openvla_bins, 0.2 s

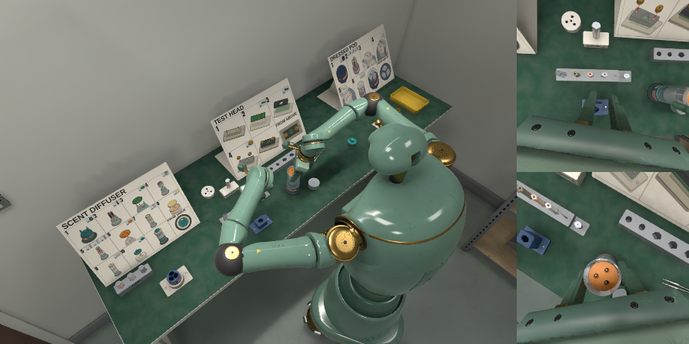R 145 6 1411, -27 56 79, 13 -79 60, 53. L -18 87 1302, -11 32 94, 89 -40 24, 24. Base. Camera 2090, -6 -60 -79

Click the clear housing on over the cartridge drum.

127 126 124 128 128 128 78 128 128 128 128 128 128 55 128 128 128
